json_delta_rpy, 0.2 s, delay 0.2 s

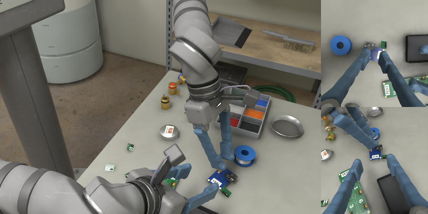R 698 -63 84, 13 84 -53, 99 -15 0, 54. L 706 31 70, 35 -2 -94, -7 -100 0, 19. Camera 878 -421 613, -46 61 -65, 80 59 -1

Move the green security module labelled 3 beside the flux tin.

{"left": {"position": {"x": 6.5, "y": -4.4, "z": -8.0}, "rotation": {"roll": 0.0, "pitch": 0.2, "yaw": 0.7}}}
